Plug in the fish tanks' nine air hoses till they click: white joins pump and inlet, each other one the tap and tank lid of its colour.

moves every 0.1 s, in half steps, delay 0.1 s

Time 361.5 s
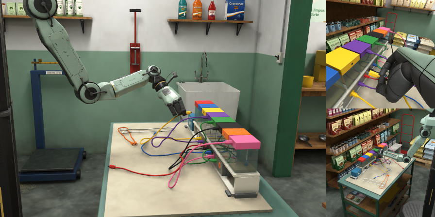C514 R530605629548588506523494403000t521548628i525565631m508553579r486551570e418574612

R534496502i504479485
R516498500i504478485
R506500499i504479485m500501499r500501499
Rt504518489i503482488m500501497r500501497
Rt504514492i503486491
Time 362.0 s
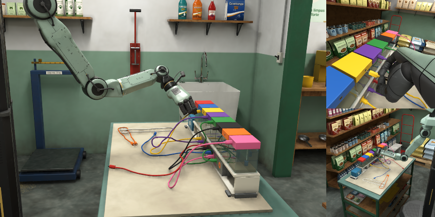C514 R539604630549587507526493404000t521549628i525566631m508553578r486551569e424571614

Rt503513493i502487492r500501498
Rt504513493
hold
Ri496488492r500500501
Ri495489493
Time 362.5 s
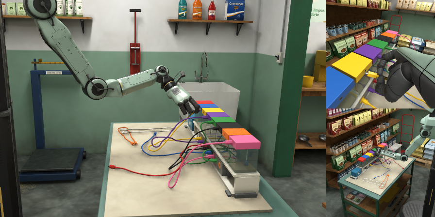C514 R539604629549587507526493404000t523548628i533564631m509554575r486552566e424571614

hold
hold
hold
hold
hold
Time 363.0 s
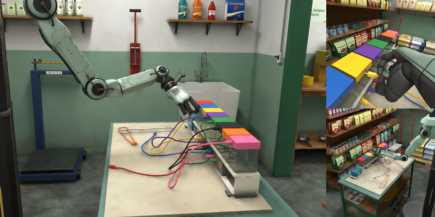C514 R539605629549587507526493404000t523549628i532565631m509554575r486552567e424571614

hold
hold
hold
hold
hold
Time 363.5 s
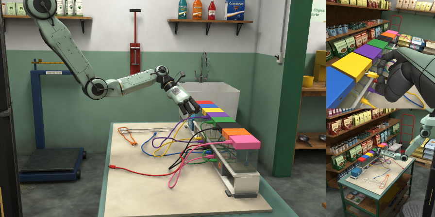C514 R539605629549587507526493404000t523549628i532565631m509554575r486552567e424571614

hold
hold
hold
hold
R500504497499510507500
